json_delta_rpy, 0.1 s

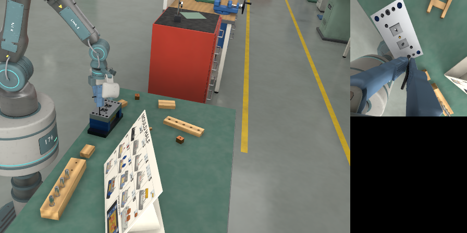R 367 89 153, -1 0 -100, 73 -68 -1, 4. Base. Camera 906 -1093 924, -14 83 -53, 97 23 11

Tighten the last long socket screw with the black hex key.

{"arm": {"position": {"x": 0.1, "y": 0.3, "z": -0.8}, "rotation": {"roll": -0.1, "pitch": -0.2, "yaw": 12.2}, "grip": 0.00}}
